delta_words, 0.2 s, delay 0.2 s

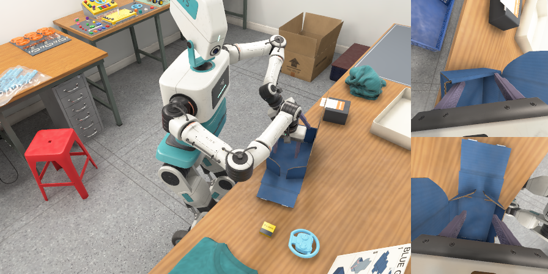R 287 950 932, 8 98 16, -92 1 40, 78. L 388 991 1113, 60 77 -21, 76 -63 -15, 89. Base. Camera 1058, -4 67 74, 100 6 0

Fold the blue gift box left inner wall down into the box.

R right 21 down 54 away 46 tipaway 14 cw 1 tipright 6 L right 1 down 29 away 9 tipaway 2 tipleft 3 open 1 B500500500
